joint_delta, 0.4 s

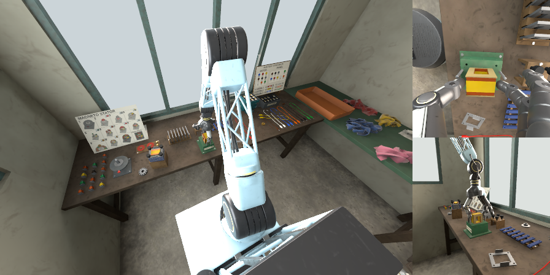R joints 9 38 -3 113 5 29 -13, 656 -123 125, 1 0 -100, 100 -5 1, 67, tips 0 -47 176, 30 96 176, 0 43 178, -30 98 175. Torso joints 557. Camera 11 171 925, 59 -27 -76, -42 -91 0

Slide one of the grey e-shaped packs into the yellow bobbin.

R498489499501499510502506t500496500i500523485m500505500r500521486
